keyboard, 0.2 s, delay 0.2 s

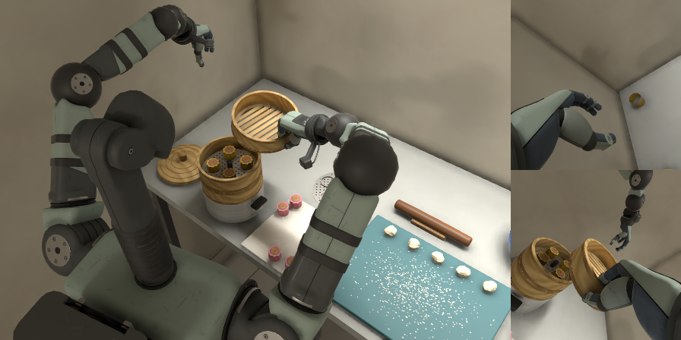R 9 786 853, -27 92 29, -62 -40 67, 2, tips 12 28 105, 17 43 106, 3 43 104, -11 44 102. L -181 700 1105, 4 99 13, -29 13 -95, 44, tips 13 -11 105, 20 -67 105, 5 -68 105, -8 -34 55. Base. Camera 1022, -5 72 70, 100 7 0

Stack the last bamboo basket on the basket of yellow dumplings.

R> a28 f11 s9 q3 x2
